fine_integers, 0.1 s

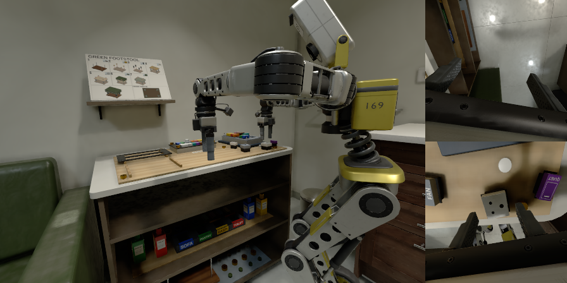R 367 -237 884, 1 -1 -100, -37 -93 0, 63. L 403 364 927, 0 0 -100, -65 76 0, 110. Base. Camera 68 889 1075, 51 -84 -18, -86 -51 -4
36725,-23738,88445,30826,-5831,143,6269,40307,36394,92653,10904,-29458,-7,11000,0,0,0

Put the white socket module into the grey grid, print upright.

36596,-23593,88179,30847,-5922,-5,6269,40308,36411,92640,10905,-29456,-6,11000,1,2,1
